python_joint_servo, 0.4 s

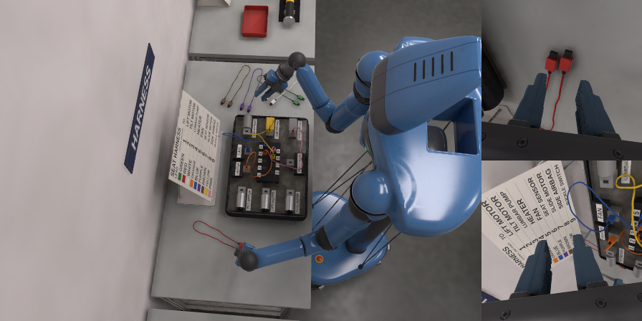R joints 37 7 129 45 -107 -106, 480 -332 351, 63 38 -68, -76 8 -65, 28. L joints 23 6 90 22 -94 -38, 480 299 89, 17 -33 -93, 30 92 -27, 37. Torso joints 845. Base. Camera 353 686 1986, 10 -39 -91, -99 -14 -4
right.servo_j([0.653, 0.119, 2.247, 0.791, -1.875, -1.847])
right.gripper.move(0.028)
left.servo_j([0.409, 0.103, 1.567, 0.379, -1.635, -0.655])
left.gripper.move(0.037)
torso.move(0.845)
base.move(0.000, 0.000, 0.000)

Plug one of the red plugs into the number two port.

right.servo_j([0.654, 0.119, 2.248, 0.792, -1.876, -1.848])
left.servo_j([0.378, 0.112, 1.447, 0.377, -1.520, -0.668])
left.gripper.move(0.033)
